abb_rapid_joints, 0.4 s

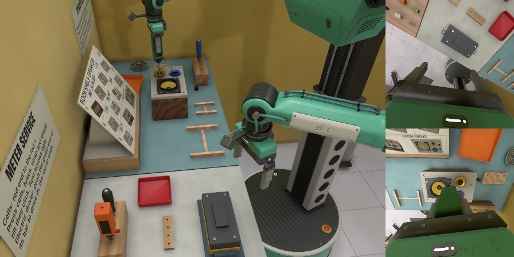R joints 19 72 -32 102 71 -82 -149, 481 -511 302, 0 0 -100, -17 -99 0, 42. L joints 54 52 -64 105 68 -91 48, 549 291 333, 0 0 -100, 0 -100 0, 110. Torso joints 929. Base. Camera 938 737 963, -34 -68 -65, -89 46 -1
T_ROB_R: MoveAbsJ [19.4,71.9,-32.5,101.9,70.7,-82.0,-149.1], vmax, fine, tool0;
T_ROB_R: g_MoveTo 41.8;
T_ROB_L: MoveAbsJ [53.5,51.8,-64.3,105.1,68.1,-91.4,48.0], vmax, fine, tool0;
T_ROB_L: g_MoveTo 110.0;
Set_torso [929.5];
Set_base [0.0,0.0,0.0];

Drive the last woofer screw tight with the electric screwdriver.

T_ROB_R: MoveAbsJ [18.7,71.5,-32.7,101.4,70.2,-80.9,-149.3], vmax, fine, tool0;
T_ROB_R: g_MoveTo 31.8;
T_ROB_L: MoveAbsJ [53.6,51.6,-64.3,104.9,68.1,-91.5,48.0], vmax, fine, tool0;
Set_base [-0.2,0.2,0.0];
